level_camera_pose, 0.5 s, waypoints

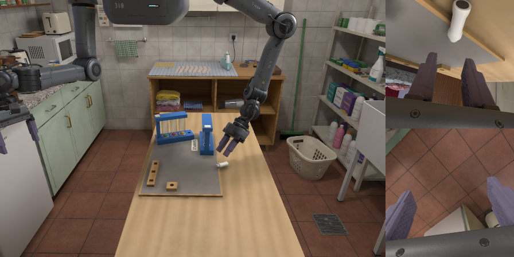R -569 443 768, 10 99 -11, -51 -4 -86, 94. L 131 603 982, -56 72 -41, 59 0 -81, 34. Base. Camera 687, 0 45 89, 100 0 0
R358611442510599489449496414094 L533651496444572459559500419034 B500500500

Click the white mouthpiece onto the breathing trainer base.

L534665496445572458560500420034
